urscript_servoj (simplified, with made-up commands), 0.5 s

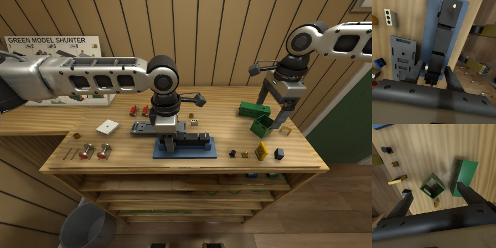R joints 113 50 -115 96 104 -83 131, 468 -266 101, 0 -1 -100, 100 0 0, 110. L joints 92 25 -93 107 91 -87 -8, 389 47 56, 0 0 -100, -100 0 0, 55. Torso joints 396. Base. Head 0 45. Camera 121 0 392, 71 0 -71, 0 -100 0
right: servoj([1.9798, 0.8767, -2.0059, 1.6729, 1.8140, -1.4404, 2.2924])
right: rq_move(0)
left: servoj([1.6089, 0.4327, -1.6304, 1.8623, 1.5926, -1.5167, -0.1423])
left: rq_move(128)
set_torso([0.396])
set_base([0.000, 0.000, 0.0000])
set_head([0.0005, 0.7853])

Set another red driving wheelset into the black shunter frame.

right: servoj([1.9803, 0.8756, -2.0058, 1.6738, 1.8139, -1.4406, 2.2943])
left: servoj([1.6743, 0.5067, -1.5756, 1.9048, 1.6716, -1.5803, -0.1716])
set_base([0.000, 0.000, 0.0002])
